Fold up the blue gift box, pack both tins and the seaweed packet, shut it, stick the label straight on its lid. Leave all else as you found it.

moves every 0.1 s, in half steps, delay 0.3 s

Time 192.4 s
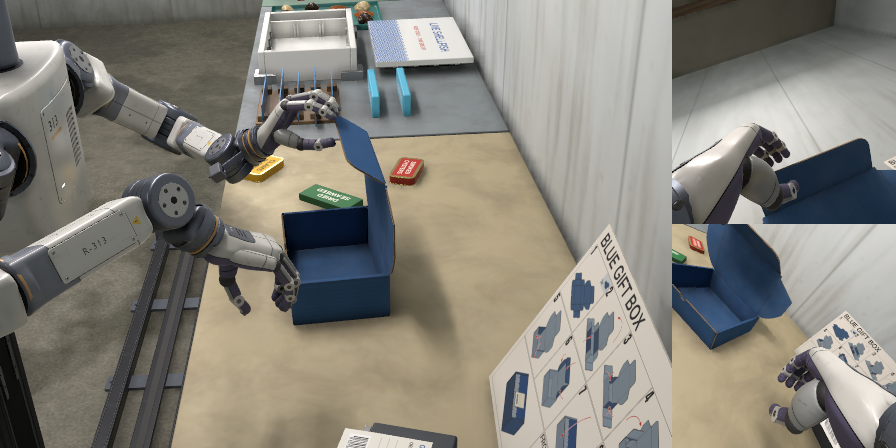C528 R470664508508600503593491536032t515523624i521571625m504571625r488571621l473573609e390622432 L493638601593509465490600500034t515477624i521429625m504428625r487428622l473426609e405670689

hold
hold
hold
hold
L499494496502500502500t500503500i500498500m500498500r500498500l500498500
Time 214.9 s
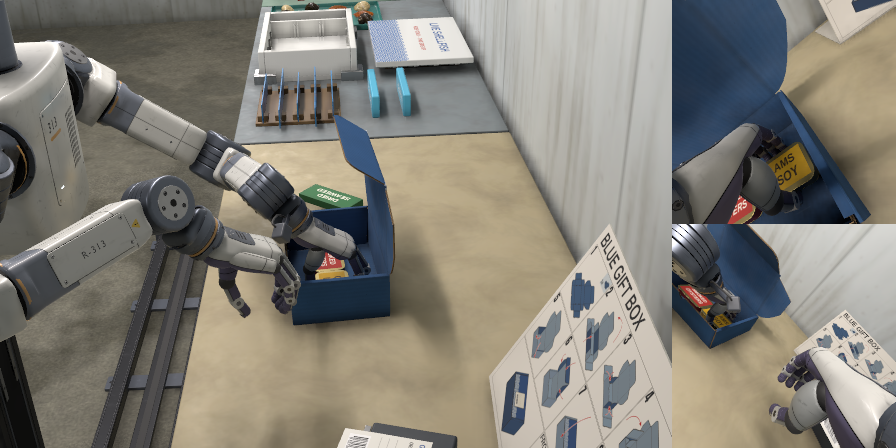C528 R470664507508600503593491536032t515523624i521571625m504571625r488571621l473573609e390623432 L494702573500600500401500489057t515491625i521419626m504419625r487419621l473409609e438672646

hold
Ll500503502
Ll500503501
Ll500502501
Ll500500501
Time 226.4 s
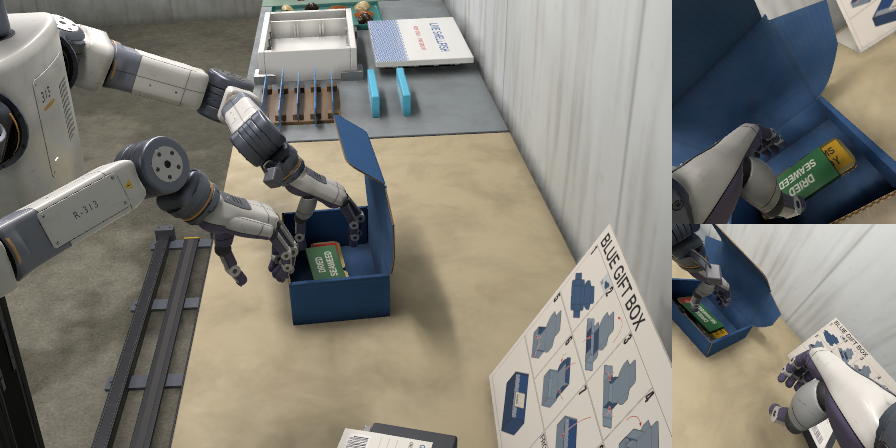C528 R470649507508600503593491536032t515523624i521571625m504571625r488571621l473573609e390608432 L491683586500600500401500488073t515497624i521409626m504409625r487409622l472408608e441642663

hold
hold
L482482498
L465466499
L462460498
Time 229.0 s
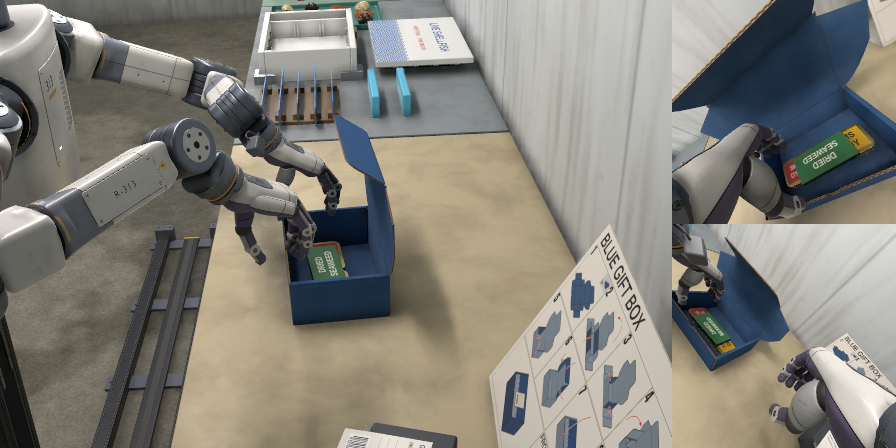C528 R475649518508600504589491545032t515523624i521571625m504571625r488571621l473573609e403608436 L482675597500600499402500479073t515497624i521409626m504409625r487409622l472408608e432641671

R583504544534526503500t500494500l500505500 L493442582476500487500t500495500i500509500m500505500l500508501
R605506554544534505500 L503428603471500484500t500490500i500510500m500510500r500508500l500507501
R616506561550538506500 L522420613469500483500t500496500i500499500m500502500r500503500l500502500e404452611
R617508559550538504500 L540422612467500483500t500492500i500501500m500503500r500503500l500503500
R609508555548536504500 L560432606465500483500t500497500i500503500m500504500r500503500l500503500
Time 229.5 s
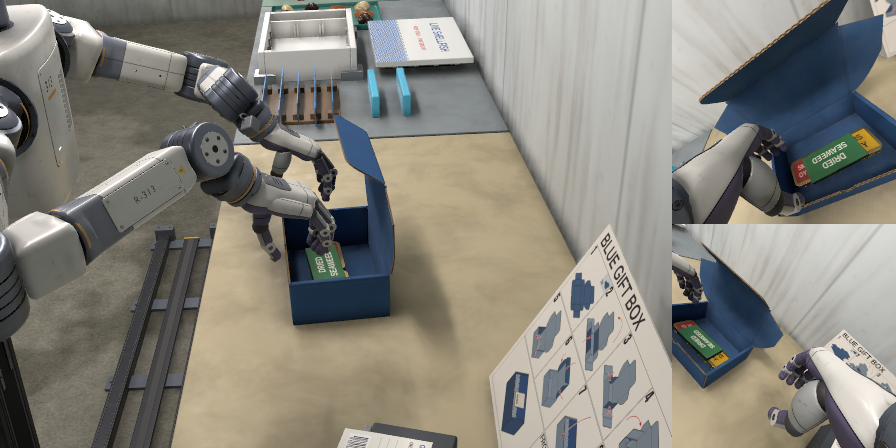C528 R487649524508598520594486531044t515518624i521576625m504576625r488577621l473579609e413614440 L481667607506599489402504479061t515492624i521418626m504415625r487418622l473416609e421638687

R596508548542532504500 L573450601467500483500t500496500i500504500l500502500
R567504534528522502500 L586472589469500483500t500497500m500502500
R533502517514512501500e517512516 L586492571473500484500t500492499i500504499m500502499
L561504543482500488500t499500500i500501500m500501500
L529504518491500494500t500502500
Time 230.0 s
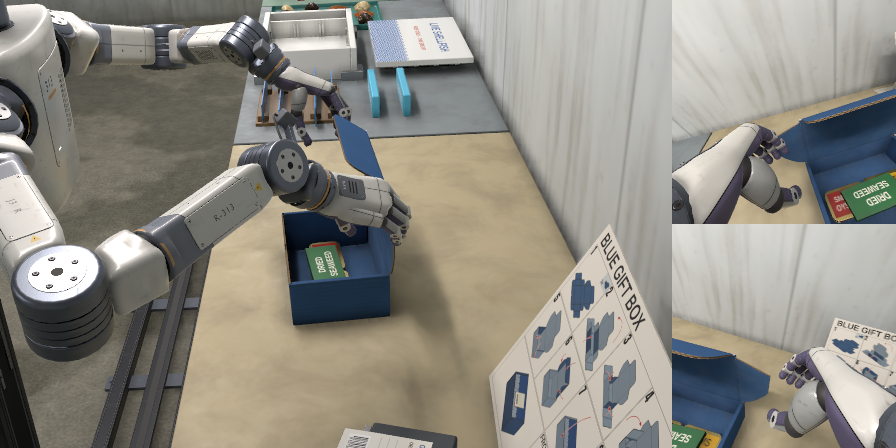C528 R511651537513585551599485499045t515517624i521576625m504577625r488577621l473579609e427624450 L492651630518591464403510477048t515484624i521422626m504422625r487422622l473420609e404630702

L508504502i500499500
hold
hold
hold
hold
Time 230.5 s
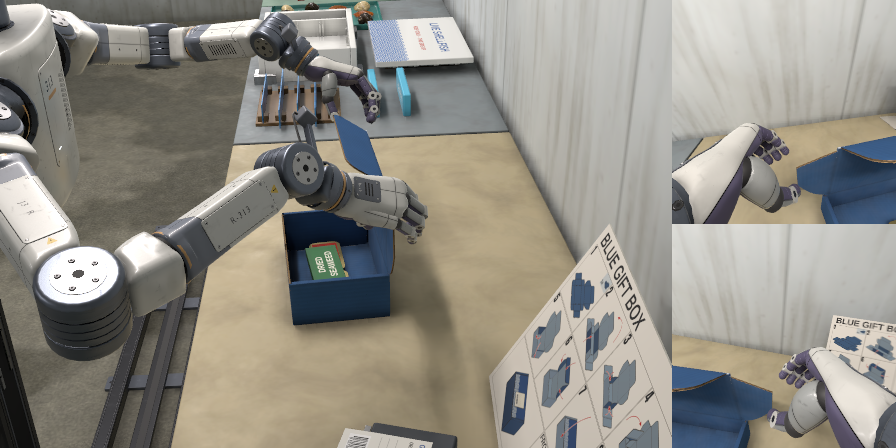C528 R516651539516582555599486493045t515517624i521576625m504577625r488577621l473579609e429626452 L505650640525584452404515476045t515483624i521423626m504424625r487423622l473420609e401631703

R500508508 L502508490
R503516517t500506500i500495500m500495500r500495500l500495500 L506516483t500495500i500505500m500505500r500506499l500505500
R505526527 L511526474
R506530530498500498500i500495500m500495500r500495500 L514532472t500495500i500505500m500505500r500506500l500505500
R507532528t500504500i500495500m500495500r500495500l500495500 L511532474t500496500i500505500m500505500r500505500l500505500
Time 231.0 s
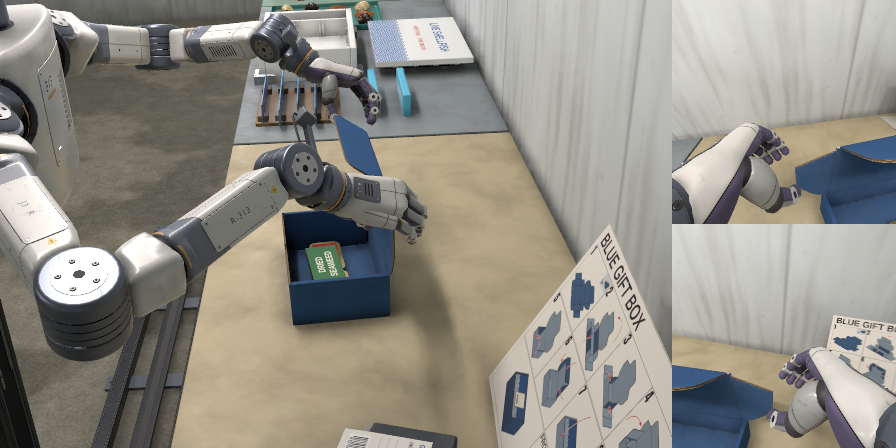C528 R516651540516582555599486493045t515517624i521576625m504577625r488577621l473579609e430626452 L505651639525584452404515476045t515483624i521423625m504424625r487423622l473421609e402631703

R506530522t500503500i500495500m500495500r500495500 L508528479t500496500i500505500m500505500r500505500l500505500
R503522515t500503500i500495500m500495500r500495500l500495500 L507522487t500496500i500505500m500505500r500505500l500505500
R502516511t500504500i500495500m500495500r500495500l500495500 L504516491t500496500i500505500m500505500r500505500l500505500
Rt500504500i500495500m500495500r500495500l500495500 L503508496t500496500i500505500m500505500r500505500l500505500
Rt500504500i500495500m500495500r500495500l500495500 Lt500495500i500505500m500506500r500505500l500505500
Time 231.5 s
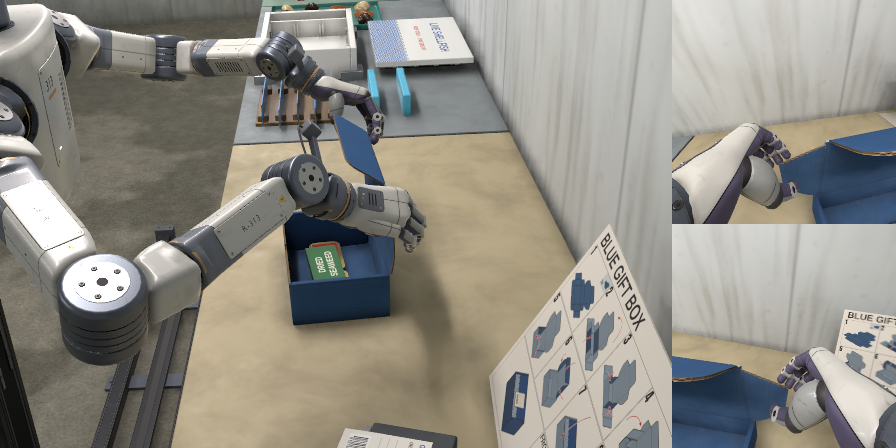C528 R517659547516582555599485493029t515524624i521568625m504568625r488568621l473571609e433631457 L508658633525584452404514476029t515476624i521432625m504432625r487432621l473429609e405636699

Rt500504500i500495500m500495500r500495500l500495500 L500500500t499495500i500505500m500506500r500505500l500505500
Rt500504500i500494500m500495500r500495500l500495500 Lt499495500i500505500m500506500r500505500l500505500
Rt500504500i500494500m500495500r500495500l500495500 Lt500495500i500505500m500506500r500505500l500505500
R500500500502500500500t500504500i500494500m500495500r500495500l500495500 L500500500498498500500t500495500i500506500m500506500r500505500l500505500
R494500499506508499500t500504500i500494500m500495500r500495500l500495500 L496502499495492497500t500495500i500506500m500506500r500505500l500505500
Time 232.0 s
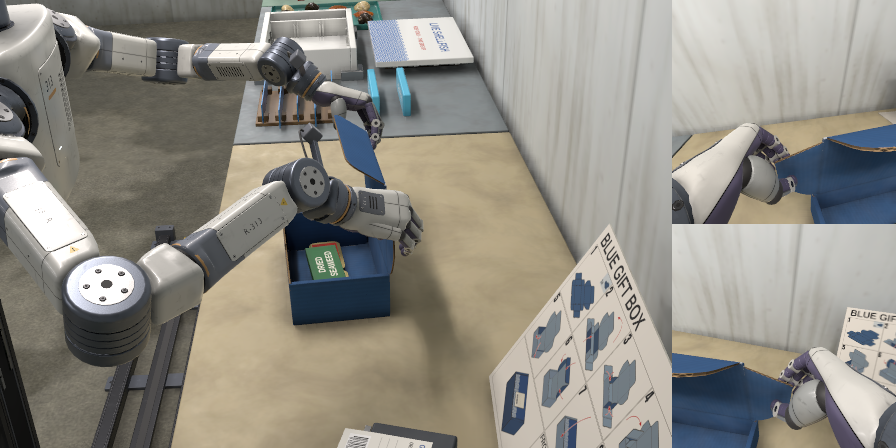C528 R517660547516582555599485493014t515530624i521559626m504559625r488560622l473563609e433632458 L508660632525584452404515476013t515469624i521440626m504442626r487441622l473438609e406637698

R488502500512518500500t500504500i500495500m500495500r500495500l500495500 L488502500487482495500t500495500i500506500r500505500l500505500
R480504500521528498500t500505500m500495499r500496500l500495500 L480504498479470494500m500501500l500505500
R475506501527534497500t500505500m500499499r500497500 L475504495475462493500t501494498i499503498m501503498r500506500l500507500e470536496
R473506503523536497500t500503499i500496499m500498499r500495500l500494500 L473506490475460491500t501488495i499505497m501505497
R474506507516534499500t501509497i499493497m500496498r500495500 L472506486479460492500t502483493i499507496m501508496
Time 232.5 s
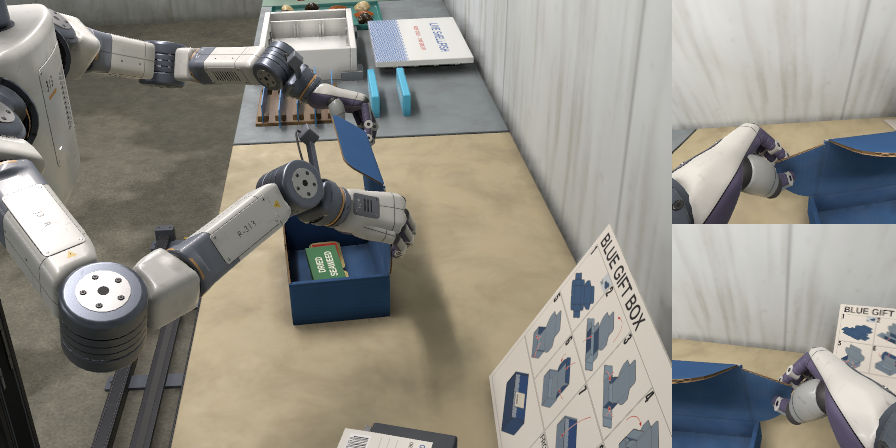C528 R516660547523578559597485482002t515536624i521552626m504553626r488552622l473555609e431636457 L507660632533579448408515464001t515464625i521448626m503447627r487448622l473446609e403640698

R471506514508532500500t502515494i499489496m501493497e500536522 L470506478487462495500r501504498
R465506519504532501500t503517493r501496498 L467506471494464499500r502505498
R462506527502534500500i499489496m501493497r501496498 L468506465498464500500
R463508529502534498500t502516494i498488495 L473508464496466497500i500508497r501503499
R463512531507532495500m500495498r500500501 L475512462493468494500r500501500
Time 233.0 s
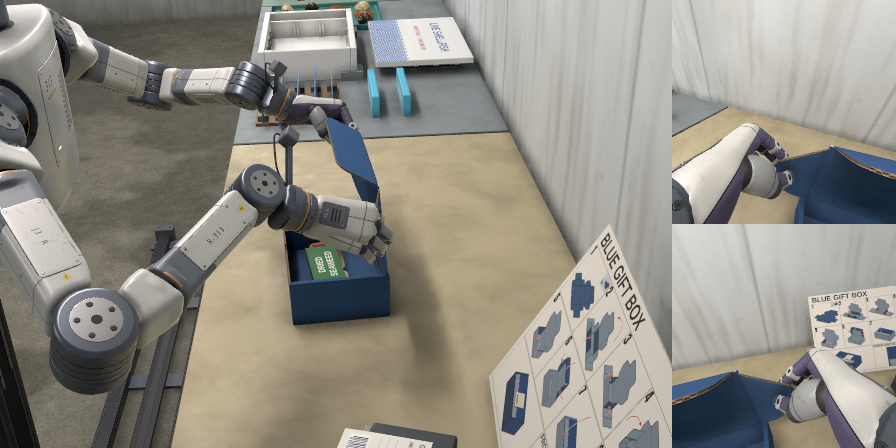C528 R510661548540570559589487455000t515538624i522550626m504553625r487549622l473549609e427644459 L501661630552570452424513437000t515462624i521449625m504448626r487451622l473451609e398649695

R463516529514530491500m500497499r500502501 L475514464488470487500e505550448
R463520529523528486500 L473518464482472480500i499510496m500504498r500498501e488552451
R467522530526526481500t500516494m500499500r500498499 L475522464479474475500e477554450
R471524531524524484500 L479524463480474478500e479554445
R473526533518524489500 L483524462485476485500t499484494i498509496m500502499r500501499
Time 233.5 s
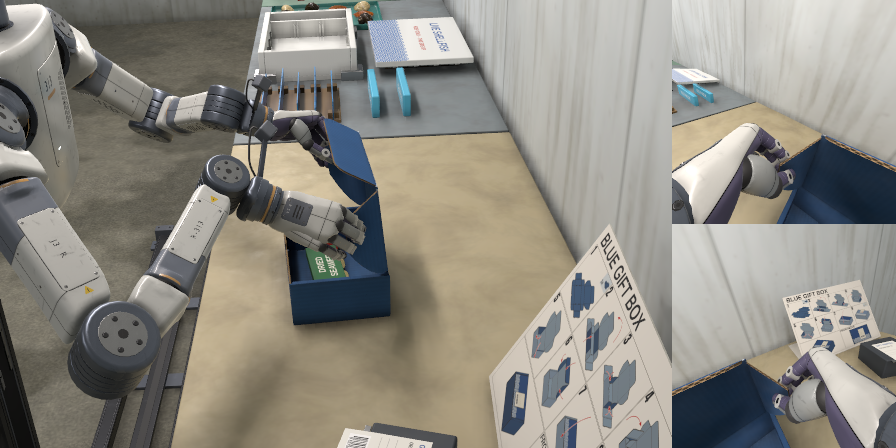C528 R501662553561562550570488429000t517538624i523552626m505549624r488548621l473549609e428658472 L493662623570562465448512415000t517462624i522447625m504450624r488454621l473451609e400664681

R477526532515522497500 L485526464487480495500
R478528530511516504500e496530548 L484528466487484502500
R481532523510506510500 L485532474487492505500
R483538515512500513500 L485538483484500509500t499485495i500511496m500505498
R483542505512496513500t498515495 L485542493484504509500
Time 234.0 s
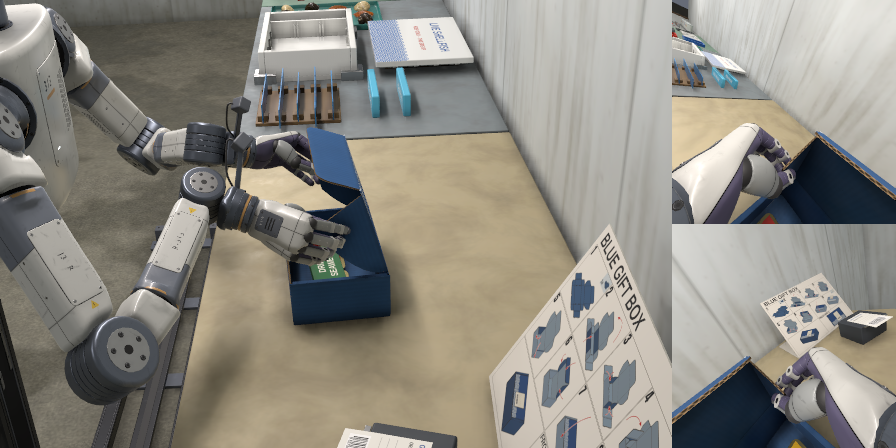C528 R496666558575548544554494416000t518538624i523554627m504550625r488545620l473549609e423668482 L489666617583549473467506406000t517461624i521445626m504449625r488454620l473451609e397673670

R485542501512496511500 L486544497486504507500
R490536500509496508500 L492536498491502506500
R496528501505498507500t501515495i496483494m500495498 L496526499e488500508
R499518504 L499518496497504505500e496496507
R501514506501496504500 Lt502486495m501508497
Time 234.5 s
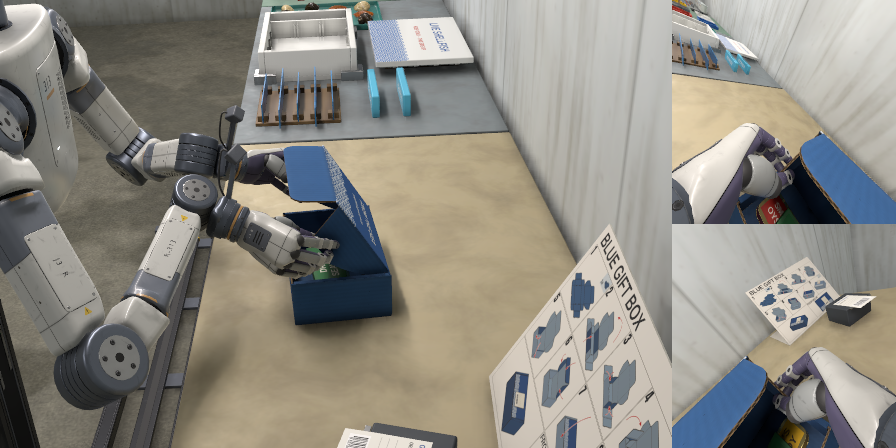C528 R491673558574548547551506414001t515538624i524555627m504553626r488545620l473549609e419672483 L484673615583548471470494405001t515461624i522444626m503447626r488454620l473451609e392677667

L504508493497504504500
hold
Li498512496m501508496
L505506495
Rt502508498i500492498m500497499
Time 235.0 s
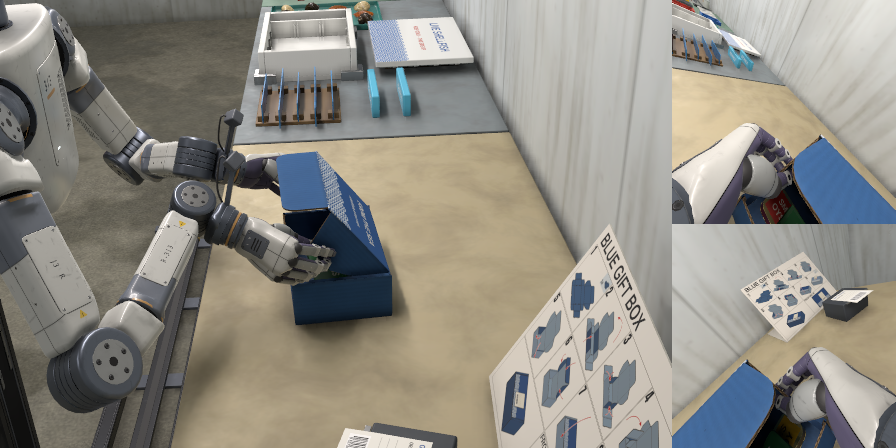C528 R490674558574548547550508414001t514538624i521554627m504553626r488545620l473549609e417672482 L483675616583548471471492405001t514461624i522445626m503447627r488454620l473451609e390677668

Rt500499500i500501500m500499500
Rt500498500i500503501m500502500r500502500l500502500
Rt500497500i500507502m500504500r500505500l500505500
Rt500491500i500513499m500513499r498520503l500511500
Rt500485500i500516497m500518499r499521502l500519500 Lt503486495i499513495
Rt500491500i499513496m501516498r500515500
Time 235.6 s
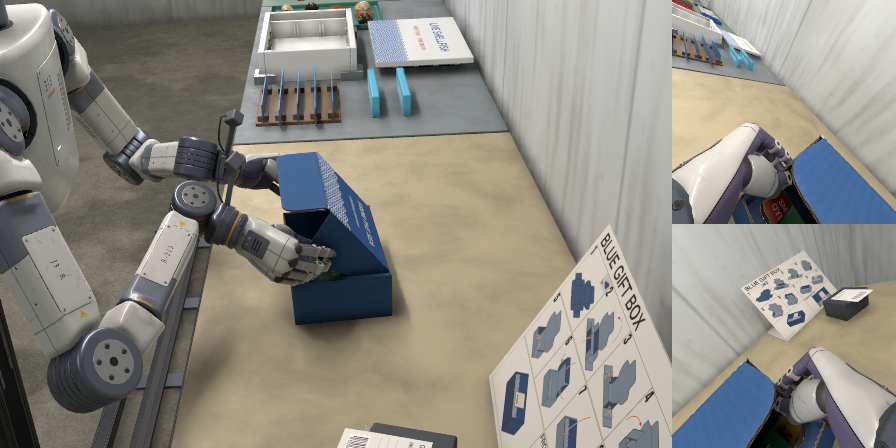C528 R490675558573548548550508414005t514535624i521556627m504554627r488546620l473550609e417672482 L483675616583548471471492405001t514462624i521445626m503447626r488454620l473451609e390677668

Rt500498500i499508496m500507499r501507499
Ri500499500m500499500l500504500
Ri501496501m500496500
Rt501501500i501495502
Ri500497501m500498500
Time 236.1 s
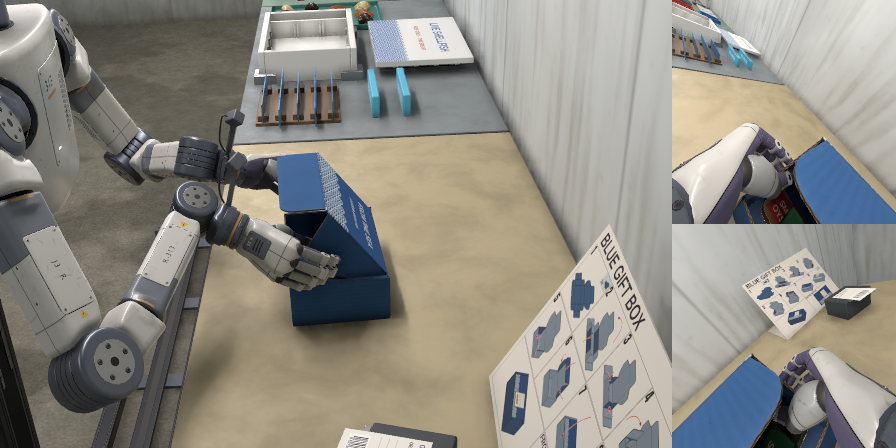C528 R490675559572549548551508415034t514524624i520573623m504573625r487568622l473569609e417672482 L484675616583548470471492405000t514462624i522446626m503447626r488454620l473451609e390677668

hold
hold
R493500496
R477502491
R462504486e484500480
R453504482e479498475
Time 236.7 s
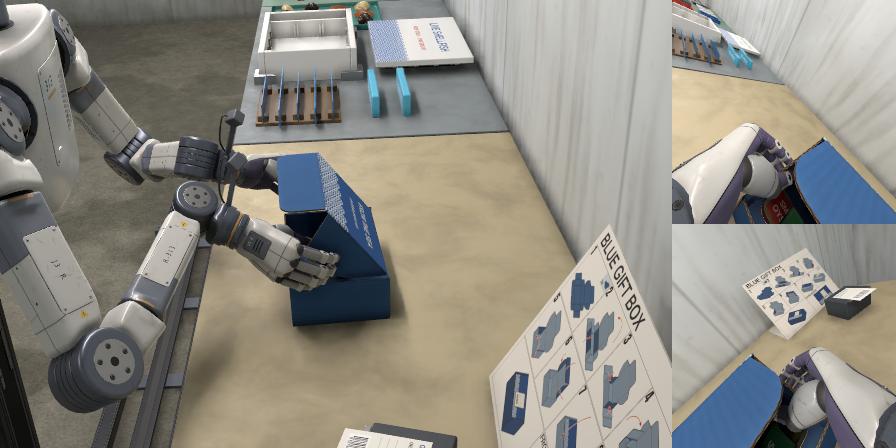C528 R490675559572549549552508415028t515525624i521569625m504568625r487568622l473571609e417672482 L484675616583548470471492405000t514462624i522446626m503447626r488454620l473451609e390677668

R458494475495496503500t500495500i500505500m500505500r500505500l500505500 Lt503485495m502508496
R473474470489488506500
R502444462480476510500t500491500i500509500m500509500r500509500l500509500
R525416456470464516500e549418430
R541396457465458519500t500490500i500509500m500509500r500510500l500509500e567398434
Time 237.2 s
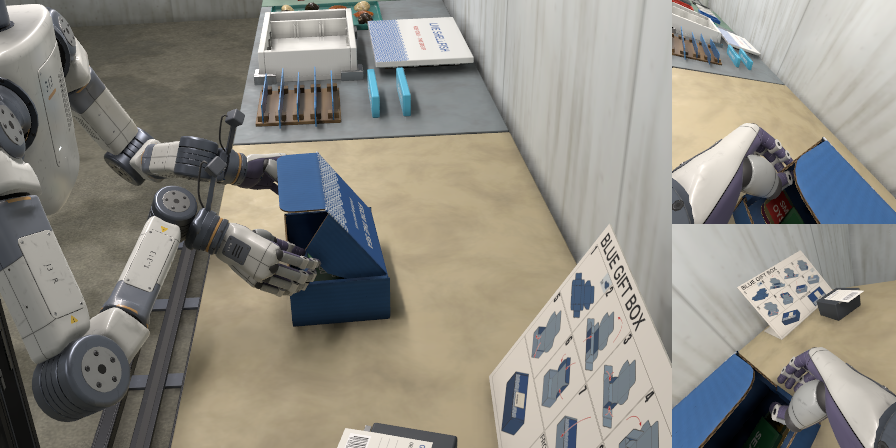C528 R481676555572550549552508415030t515525624i521569626m504569625r487569622l473572610e413672477 L484675616582548470471492405000t515462624i522446626m503447626r488454620l473451609e390677668

R547388469463456521500t500493500e575394454
R545394499463456521500t500493500i500506500m500507500r500507500l500505500e584410491
R542404535461454521500m500504500l500503500
R530430573461454521500
R518454604461454521500i500501500
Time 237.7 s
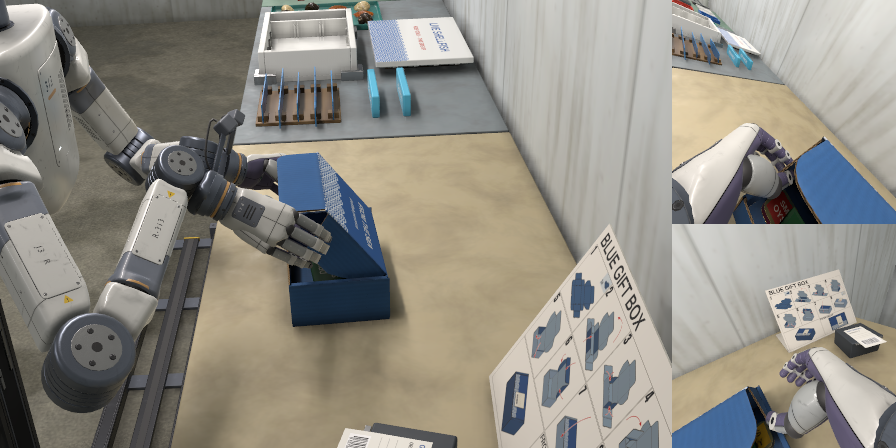C528 R487653546546573551576497435056t515511624i521582626m504582625r487583622l473585610e428648463 L484675616582548470471492405000t515462624i522447626m505447626r488454620l473451609e390677668

R504476619461454521500
R493490623463456521500e582450617
R487498624463456521500e574424609
R483502625463456521500e566398605
R481502621463456519500e552392605
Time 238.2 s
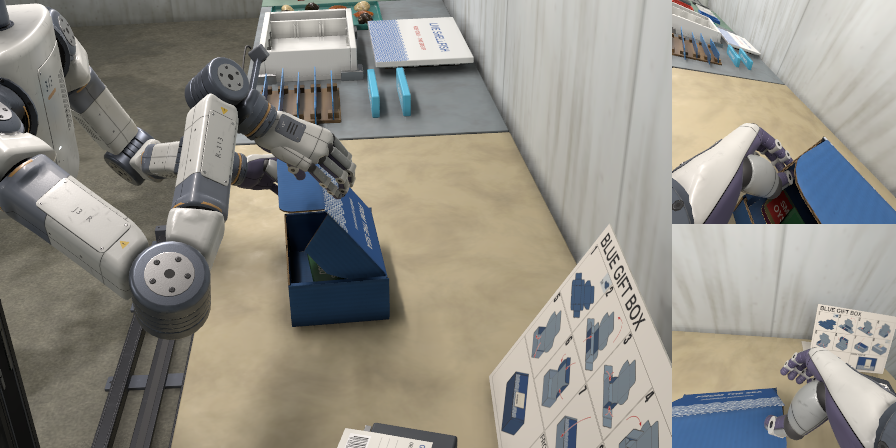C528 R491641566514593535596497471062t515508624i521585626m504585625r487586622l472588610e453636487 L484675615582548470471492405000t515462624i522447626m505447626r488454620l473451609e390677668

R480502618466458518500e536410614
R483502594472466515500e520434594
R488504561483478511500e509452565
R494502527493490505500e503472525
L501504496
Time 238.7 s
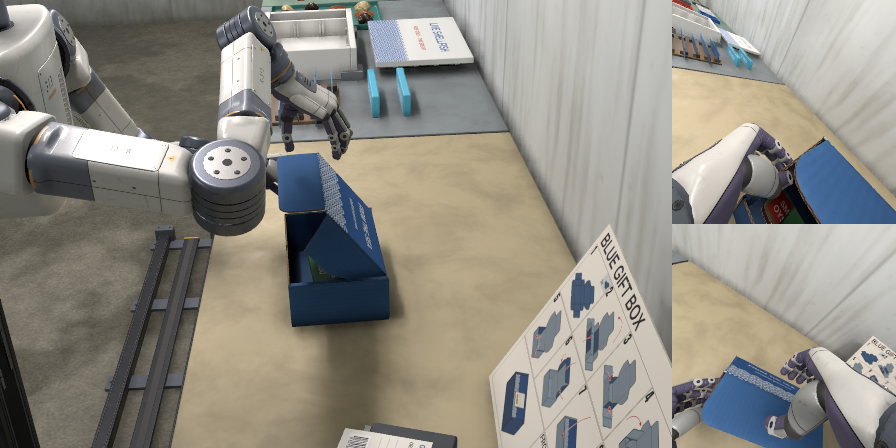C528 R486641595489599505599511507062t515508624i521585626m504585625r487586622l473588610e465614513 L484675615582548470471492405000t515462624i522447626m505447626r488454620l473451609e390677668

R500500500
Lt503485495
R500500500500500500500
R500502500
R498512498501502496500e501490496
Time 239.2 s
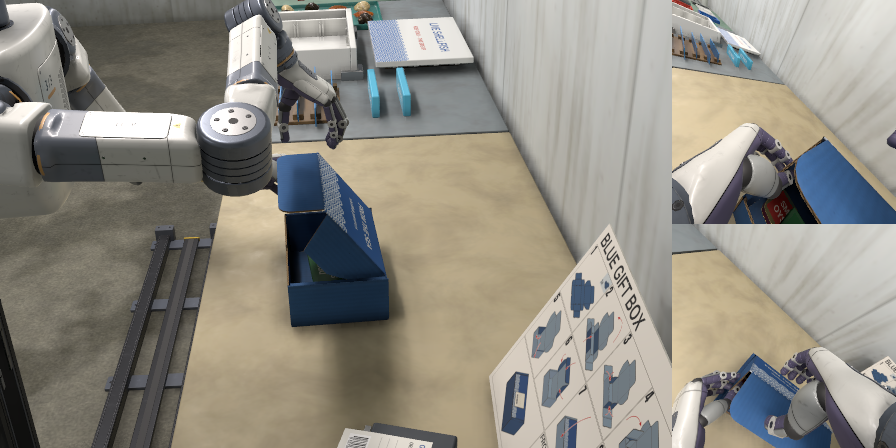C528 R484641600486599498598514513062t515508624i521585626m504585625r487586622l473588610e465610517 L484675615582548470470492405000t516462624i522447626m505448626r488454620l473451609e390677668

R495526495502504492500e501486486 Lt502489497i498508497m500506497
R489540492501506486500e500500482 Lt501496499i499503499m500502499
R486548491502506482500e498514487 Lt500501500i500499500m500499500r500499500l500499500
R485548493502504480500 Lt500503500i501497500m500497500r500496500l500496500
R486540497504502482500 Lt500505500i501494500m500495500r500494500l499495500
R490526500503500484500 Lt499515500i500485499m500484499r500481501l499481501
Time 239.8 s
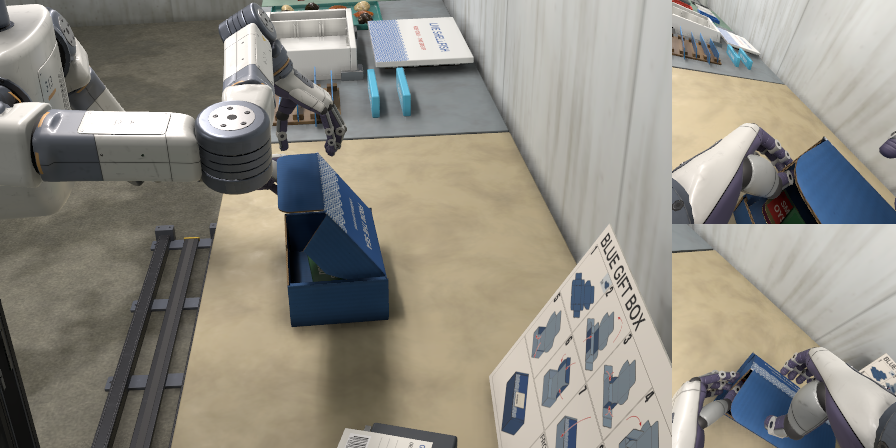C528 R483647600492600499599508510062t515508624i521585626m504585625r487586622l473588610e465610514 L484675615582549470470492405001t516463624i521446626m505447626r488454620l473451609e390677668

R492518498500500490500 L500500500t499510500i499486499m500488499r500484501l500484500
R496510499499500494500 L489500502i499492500m499491500r500489500
L477502503m499498500r500493500l501494499
L460502504i500501500
L449504508e465498521
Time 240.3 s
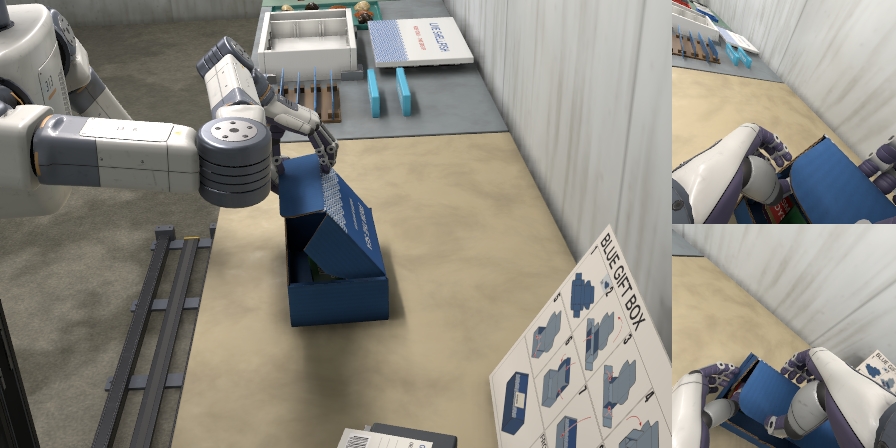C528 R481654599506600501599494509062t515508624i521586626m504586625r487586622l473588610e465613514 L484676615582549469470491405028t515475624i521431625m505433625r488436621l472434610e390677668

L448504516t500499500
L454504525t500501500i500499500m500498500r500498500l500498500
L469502541500502500500
L485502554504506501500t500506500i500494500m500494500r500494500l500494500
Ri500499500 L515506548514522503500e488442577
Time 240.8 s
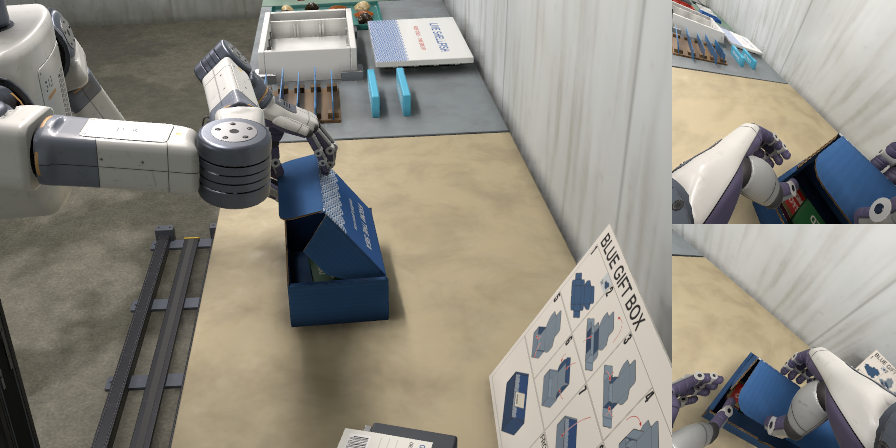C528 R481655599506600501599494509063t515508624i521586626m504586625r487586622l473588610e465614514 L474676617581549469469491405029t515475624i521432625m504432625r488431621l473429609e383677672

Rm500499501 L542508533524542505500t500505500i500495500m500495500r500495500l500495500e512428582
L566506516531558508500t500507500i500493500m500494500r500494500l500494500e533420578
Rm500499500 L578500508535566509500t500505500i500495500e544418566
Rt500501500 L585490503537570510500t500509500i500491500m500491500r500491500l500494500e555412558
L585484503539572510500t500505500i500496500m500496500r500495500l500496500e564410548
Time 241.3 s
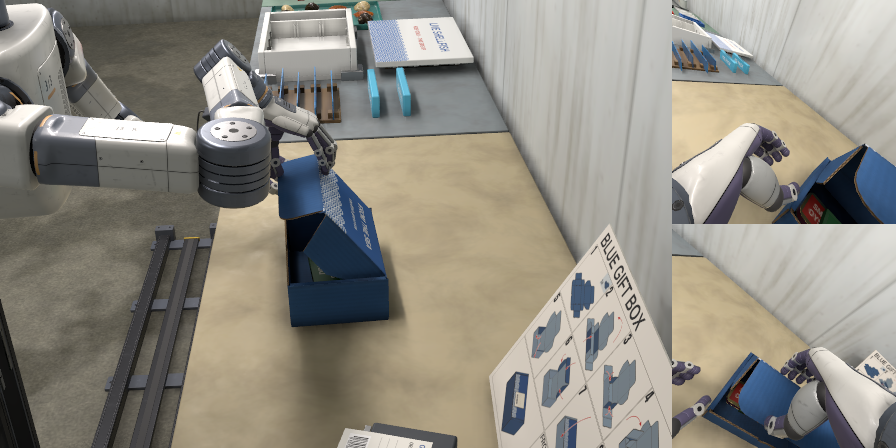C528 R481655599506600500599494509063t515508624i521586625m504586626r487586622l473588610e465614514 L475678627574555460452500412041t515481624i521425625m504425625r488424621l473422609e380662691

L585478503539572510500t500510500i500491500m500491500r500491500l500491499e572408535
L584476501539572510500e581408523
L582486496537570508500e588412508
Ri500498500m500499500 L576500489535568507500e594422491
L563522482535568507500e595430476
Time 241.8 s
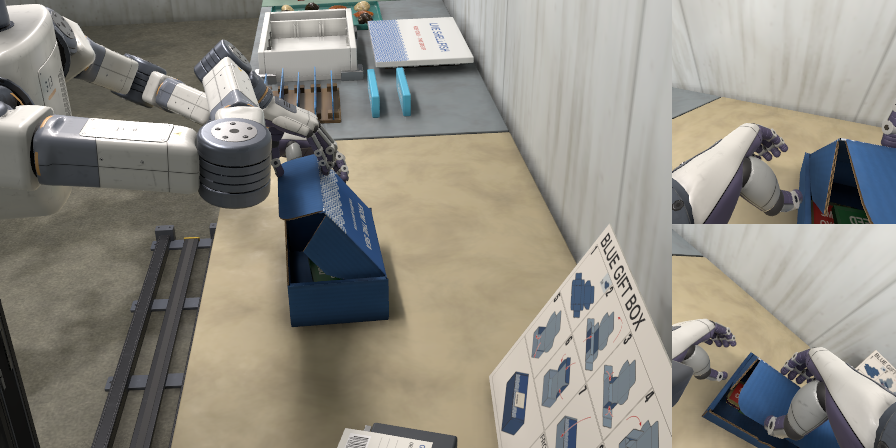C528 R481655599506600500599494509063t515508624i521586625m504586625r487586622l473588610e465614514 L492677627543573447414515451060t515491624i521416625m504416625r488415621l473413609e392645700

Rt500501500 L546540475535566507500e593436466
L532554474537564508500e585460454
L522560472537566508500
L510560471533562507500
Ri500499499 L506554473527554506500
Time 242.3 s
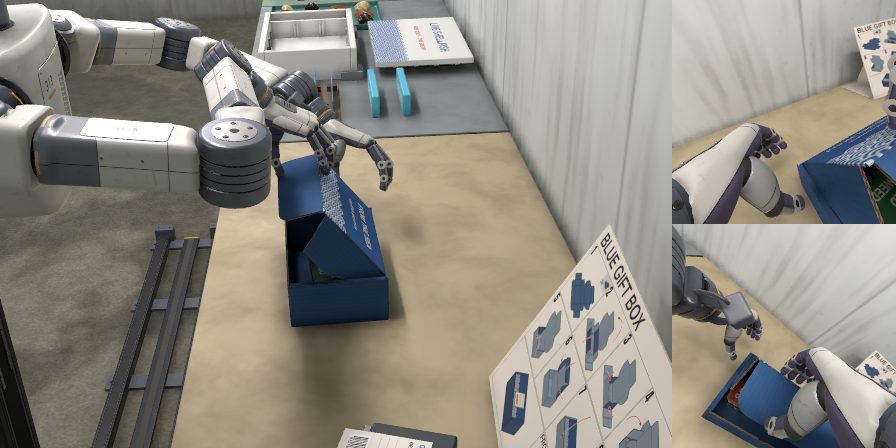C528 R481655599506600500599494509062t515508624i521585625m504585625r487586622l473588610e465614514 L508681624505591460402513518070t515496624i521411625m504411625r488411621l473409608e418625695

L502536482518536504500
Rt500502500 L500518492510518502500
hold
hold
Ri500499501
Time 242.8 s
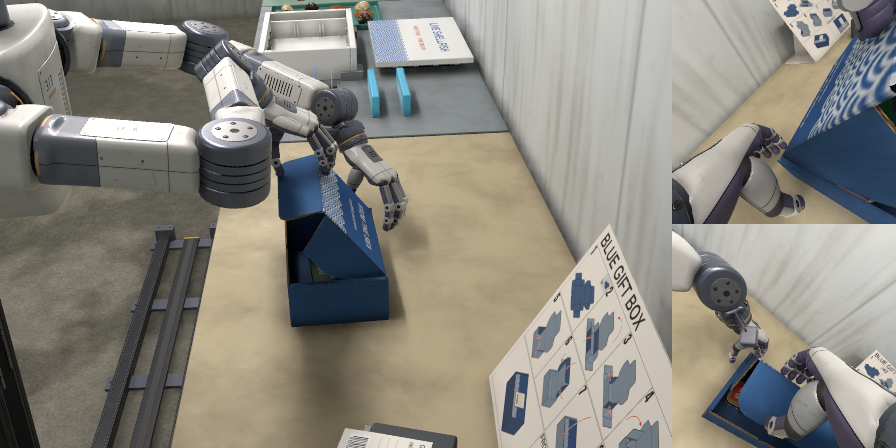C528 R481655599506600500599494509062t515508624i521585625m504585625r487586622l473588610e465614514 L510693619488598483419500558070t515496624i521411625m504411625r488411621l473409608e429627684

Rm499499499
hold
R498502500t500500499
R494510499500500492500m500499500 L494500499
R488520498501502484500i500499500 L486500497
R478534498501502474500 L482500496500502500500
R474540499503502466500t500500501m501500500 L484500499
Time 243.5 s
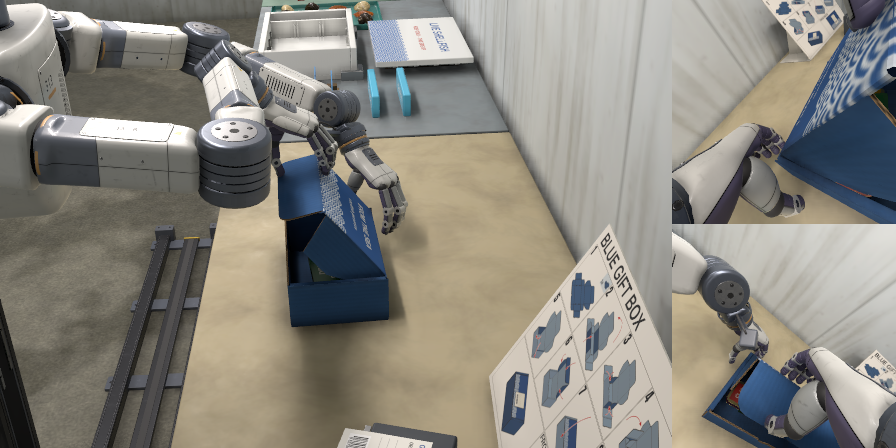C528 R481655599506600501599494509061t515509624i521585625m503585625r487586622l473588610e465614514 L509693619488598484419500559070t515496624i521411625m504411625r488411621l473409608e429627684

R474540499503500466500t500501501i500500501m501500501 L490500498
R482538498504500470500i500500501e499514514 L496500499
R494534499502500478500i501500500e497514514
R510528500501500484500i500499499e499510506
R524528503500500498500t500503500i500503499r500496500l500496500e499508496
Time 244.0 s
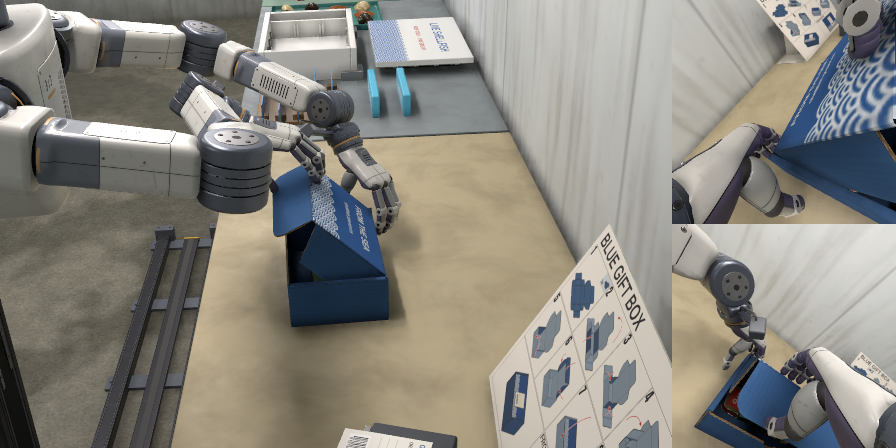C528 R477661599528596502596472507062t515508624i521585626m504585625r487586622l473588610e464618516 L506693618488598484420500559070t515496624i521411625m504411625r488411621l473409608e427627686

R536528503498500510500t500507500i499501500m500498500
R544528503497500524500
R544526503498500528500r500499500
R530526502500500520500i500499500
R513530498501500506500t501508500
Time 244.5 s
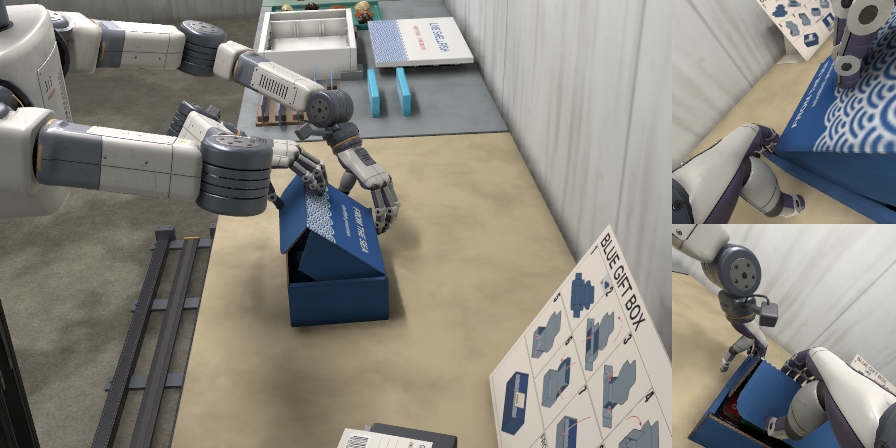C528 R480668599536593503593464507064t514507624i521587625m504586626r487584622l473584610e464620517 L506693618488598484420500559070t515496624i521411625m504411625r488411621l473409608e427627686

R496532499499500494500
R488534498501500486500t500506500m500498500
R484536499501500484500t500502500m500499500
R480534498503500486500t500498500i500501500m500501500r500501500l500501500e496518511
R474528499502500492500t500497500i500503500m500502500r500503500
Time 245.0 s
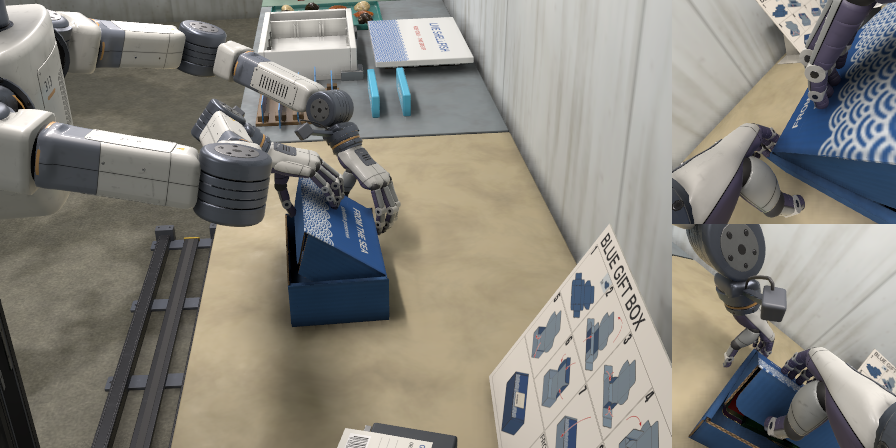C528 R485673599526597502596474508064t515507624i521587625m504586625r487583622l473584610e464622515 L506693618488598484419500559070t515496624i521410625m504411625r488411621l473409608e427627686

R467518499501500496500t500501500i500501500m500500501r500501500l500502500
R461514500t500499500i500501500m500501500r500502500l500503500
R462512498t500495500i500505500m500504500r500508500l500509498
R465516499499500504500t500495500i500505500m500504500r500509500l500508498
R476520499499500506500t500496500i500505500m500503500r501509500l500507497
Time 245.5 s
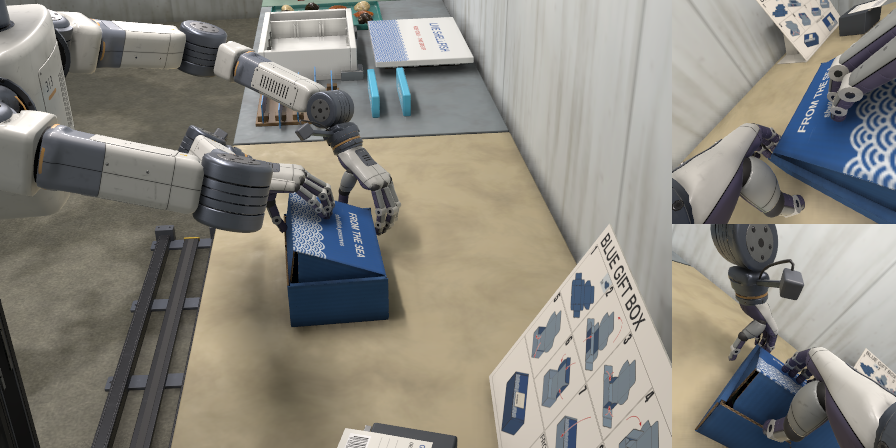C528 R480679599536593503593463507072t515504624i521591625m504591625r487587622l473585610e463626518 L506693618488598484420500559070t515496624i521411625m504411625r488411621l473409608e427627686

R482526500498500510500i500502500r501506499
R484526499500500510500t500499500r500502500l500503499
R484526499r500498500e496512501
R486524499499498504500i501498501m500495500e498508502
R492522500499498504500m500494501e497506504 L506500501
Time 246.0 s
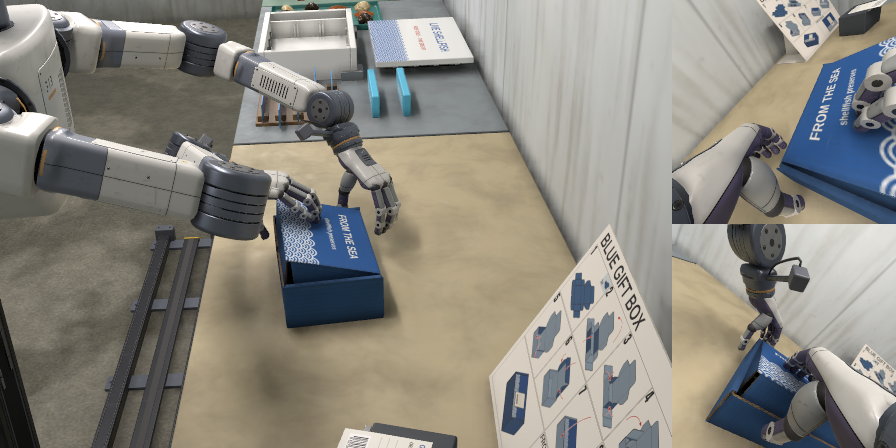C528 R472683599533594502594466507087t515498624i521600625m504600625r488599621l473593608e461631519 L506693618488598484420500559070t515496624i521411625m504411625r488411621l473409608e427627686

R496520501i501498501m500493501 L512500502
R498514500i500497501m500493501 L518500502
R498506500500500502500i500498500m500493500 L518502500
R498492500m500493500 L514500501
R498478500m500492500 L508500502
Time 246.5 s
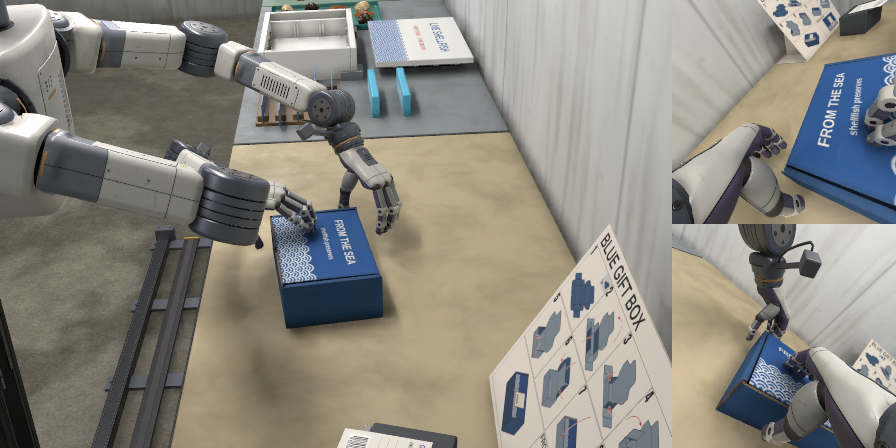C528 R470688599531595503595469507085t515498624i522598626m504599625r488597621l473596607e461632519 L507693619488598484420500559070t515496624i521411625m504411625r488411621l473409608e428627685

R500456500
R500444500i500499500m500502500
R500454502m500504500e508474502
R500476502m500504500
R500492502
